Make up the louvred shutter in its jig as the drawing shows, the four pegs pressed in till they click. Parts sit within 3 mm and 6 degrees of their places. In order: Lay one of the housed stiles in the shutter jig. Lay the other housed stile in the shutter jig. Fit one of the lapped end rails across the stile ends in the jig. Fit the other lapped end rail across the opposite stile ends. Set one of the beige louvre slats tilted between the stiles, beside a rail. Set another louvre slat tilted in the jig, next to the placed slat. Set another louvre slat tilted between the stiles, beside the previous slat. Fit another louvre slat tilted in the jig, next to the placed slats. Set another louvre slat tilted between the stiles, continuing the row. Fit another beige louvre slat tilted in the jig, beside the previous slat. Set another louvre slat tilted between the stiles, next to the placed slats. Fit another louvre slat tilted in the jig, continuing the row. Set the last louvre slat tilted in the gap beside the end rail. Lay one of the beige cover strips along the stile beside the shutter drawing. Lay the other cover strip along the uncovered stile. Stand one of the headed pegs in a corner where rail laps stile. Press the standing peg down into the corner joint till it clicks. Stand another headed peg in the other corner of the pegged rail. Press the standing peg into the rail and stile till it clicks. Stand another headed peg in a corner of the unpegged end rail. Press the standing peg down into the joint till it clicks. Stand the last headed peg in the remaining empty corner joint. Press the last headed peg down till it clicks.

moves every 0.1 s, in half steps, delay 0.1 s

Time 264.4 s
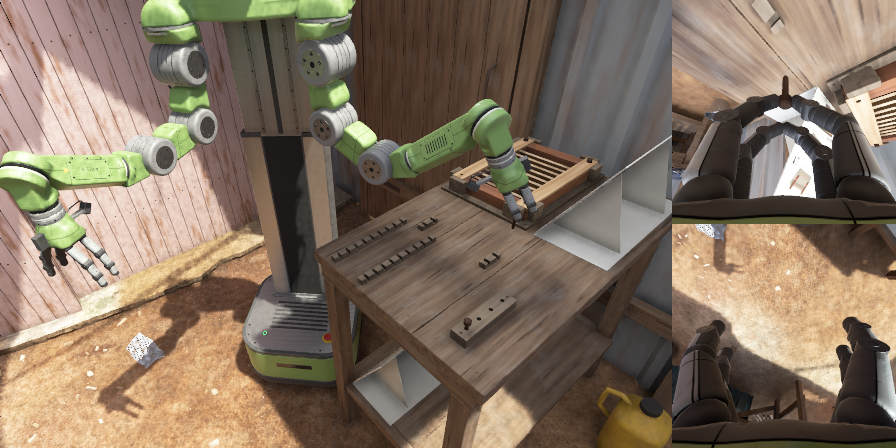C537 R340654423500600500596500471126t518426647i518574647m482574647r482426647e369616490 L600649458546589497506500600009t518513646i518488646m482494646r482504646e518634497

L566494611i501531483
L567496610i501531483
L561500601i501531483
L552506590i502531483
L533522558i502531483
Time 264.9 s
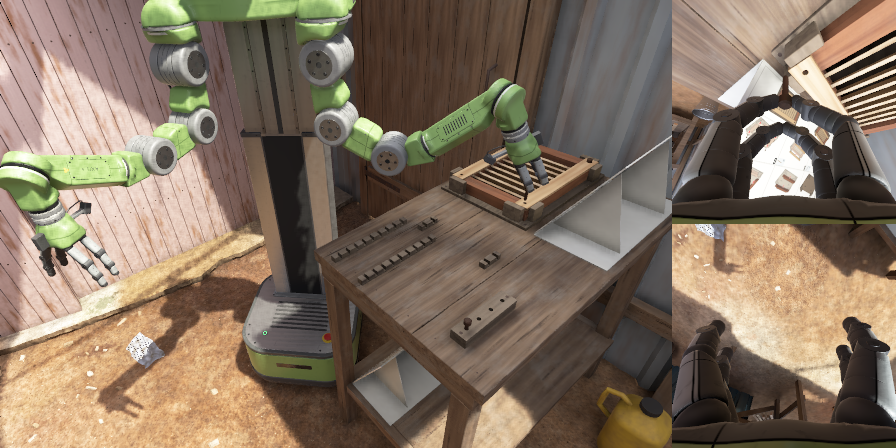C537 R340654423500600500596500471126t518426647i518574647m482574647r482426647e369616490 L617650486545589497506500600009t518513646i518488646m482494646r482504646e525633507

L514532526i502531483
L502524507i502531483
Li502531483
Li502531483
Li502531483
